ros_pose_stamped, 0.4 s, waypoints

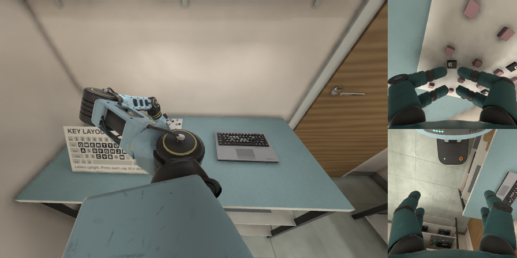R 284 -6 1236, 0 0 -100, 0 100 0, 112, tips 19 -66 131, 19 66 131, -19 66 131, -19 -66 131. L 32 703 812, 27 5 -96, -21 98 0, 14, tips 19 15 110, 19 -16 110, -19 -14 109, -19 14 109. Base. Head 77 42. Camera 69 84 1376, 16 72 -68, 98 -22 0
right_pose: {position: {x: 0.2844, y: -0.0063, z: 1.2358}, orientation: {x: 0.000, y: -1.000, z: 0.001, w: 0.001}}
right_gripper: {position: 0.1117}
right_thumb: {thumb_x: 0.0186, thumb_y: -0.0658, thumb_z: 0.1312}
right_index: {index_x: 0.0186, index_y: 0.0657, index_z: 0.1312}
right_middle: {middle_x: -0.0186, middle_y: 0.0657, middle_z: 0.1312}
right_ring: {ring_x: -0.0186, ring_y: -0.0657, ring_z: 0.1312}
left_pose: {position: {x: 0.0318, y: 0.7030, z: 0.8123}, orientation: {x: -0.102, y: 0.985, z: 0.013, w: 0.138}}
left_gripper: {position: 0.0144}
left_thumb: {thumb_x: 0.0185, thumb_y: 0.0150, thumb_z: 0.1096}
left_index: {index_x: 0.0186, index_y: -0.0157, index_z: 0.1098}
left_middle: {middle_x: -0.0186, middle_y: -0.0143, middle_z: 0.1092}
left_ring: {ring_x: -0.0186, ring_y: 0.0137, ring_z: 0.1090}
base: {forward: 0.0000, left: 0.0000, turn_left: 0.000}
head: {pan: 1.350, tilt: 0.740}

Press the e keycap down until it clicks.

right_pose: {position: {x: 0.2842, y: -0.0063, z: 1.2359}, orientation: {x: 0.000, y: -1.000, z: 0.000, w: 0.001}}
left_pose: {position: {x: 0.0319, y: 0.7030, z: 0.8211}, orientation: {x: -0.102, y: 0.985, z: 0.013, w: 0.138}}
left_gripper: {position: 0.0139}
left_index: {index_x: 0.0186, index_y: -0.0149, index_z: 0.1090}
left_middle: {middle_x: -0.0186, middle_y: -0.0153, middle_z: 0.1092}
left_ring: {ring_x: -0.0186, ring_y: 0.0153, ring_z: 0.1088}
base: {forward: 0.0000, left: 0.0001, turn_left: 0.000}
head: {pan: 1.348, tilt: 0.740}
